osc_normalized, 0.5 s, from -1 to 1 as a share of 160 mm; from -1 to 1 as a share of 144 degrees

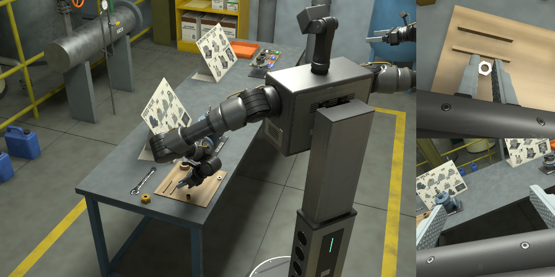R 332 -519 1394, 82 49 -29, 50 -87 -4, 110. L 361 440 843, 52 49 -70, 69 -73 0, 18. Base. Camera -1101 979 2118, 76 -35 -55, -42 -91 0

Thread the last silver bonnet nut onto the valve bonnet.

[0.000, 0.000, 0.000, 0.000, 0.000, 0.000, -1.00, -0.014, -0.010, -0.097, 0.000, 0.000, 0.000, 0.99, 0.000, 0.000, 0.000]
